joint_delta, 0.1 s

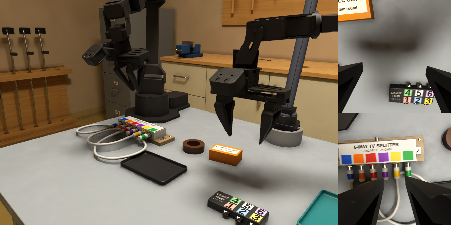R joints 28 -8 112 7 87 31, 285 -322 161, -24 2 -97, 8 100 0, 23. L joints 64 34 61 -1 84 63, 290 6 109, 2 1 -100, 1 100 1, 66. Camera 787 218 315, -74 -61 -29, -64 77 0

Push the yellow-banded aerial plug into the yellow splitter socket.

done
